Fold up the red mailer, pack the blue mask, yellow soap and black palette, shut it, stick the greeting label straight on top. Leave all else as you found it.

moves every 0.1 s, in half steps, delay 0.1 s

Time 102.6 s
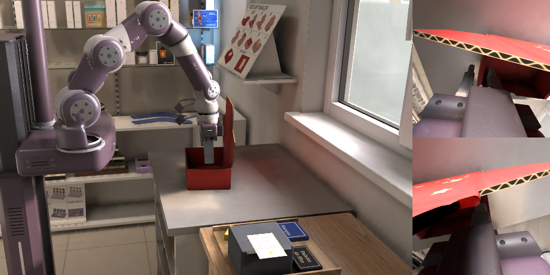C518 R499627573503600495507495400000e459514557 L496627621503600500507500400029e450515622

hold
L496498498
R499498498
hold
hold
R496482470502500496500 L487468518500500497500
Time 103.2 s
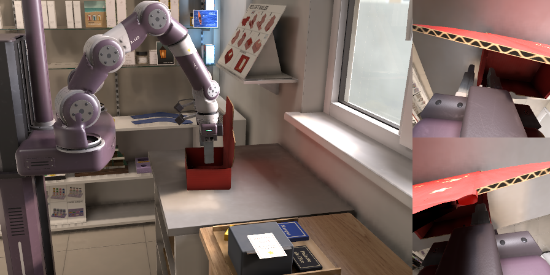C518 R499627573504600495507495400000e459514556 L495627620503600500507500400029e450515622

R497468436504500492500 L476440540501500494500
R495474414504500489500 L459444561501498492500
R495490404503500488500 L448464575501498492500
R497500400503500488500 L447474584502500490500
R501500399502498490510 L446476587502500490500
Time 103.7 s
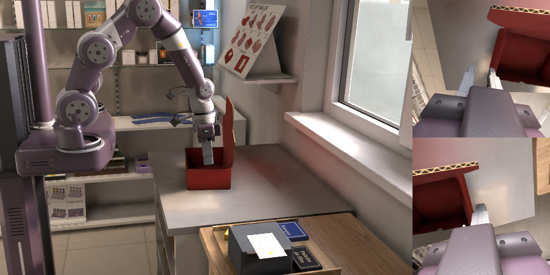C518 R499622554512599499507498400000e454507542 L487616635510599500507499400029e436504631

R512500400502498490507 L444478586502500490500
R529500405501498492500 L449478580502500490500
R549498414499496496506 L466484550
R566498426499494498513
R577500433499494498500
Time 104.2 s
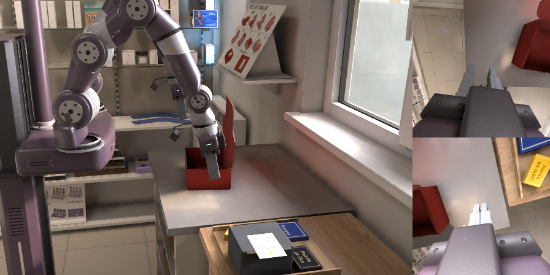C518 R505622532519598502509501400008e456507531 L476611652518598500507499400029e426499637

R578500435497494500508
R578498435497494500500
R577498436499494498507
R577498436499494498500
R578500437499494498508
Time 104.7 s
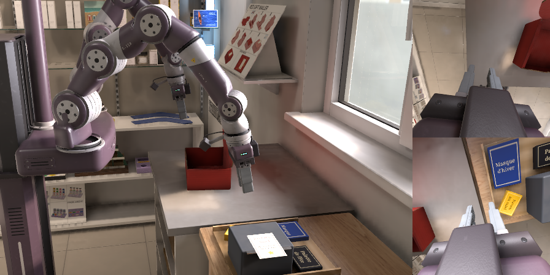C518 R526622514518598504515501401032e467516521 L476611653517598501507500400029e426499637

R578504437499494498500
R573514441499496498500
R550538460497496497500
R525558480
R511542494
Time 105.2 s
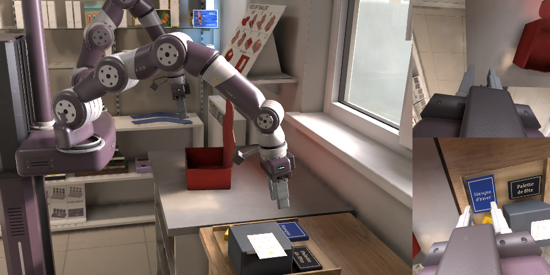C518 R545627499518598505520501402040e477532512 L476611653517598501507500400029e426499637

hold
R498500501
hold
R498498501500500500500
hold
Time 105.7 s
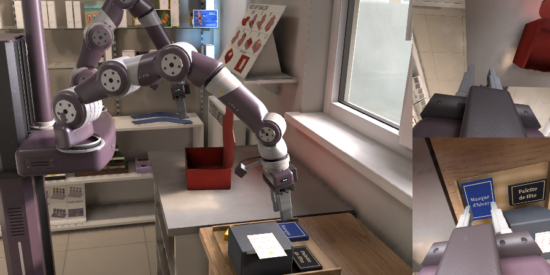C518 R546632498519598504520500402040e479537512 L476611653517599501507500400029e426499637

hold
L498498504
hold
L498500501
hold
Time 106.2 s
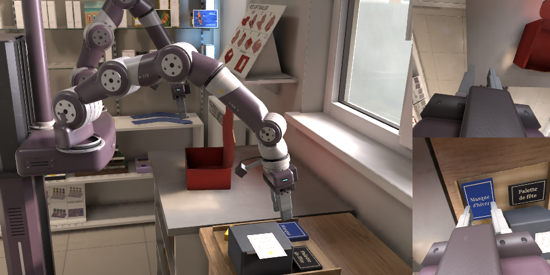C518 R546632498519598504520500402040e479537512 L476611653517599501507500400029e426499638

hold
R501524502
R504548505
R504550505
R501538504
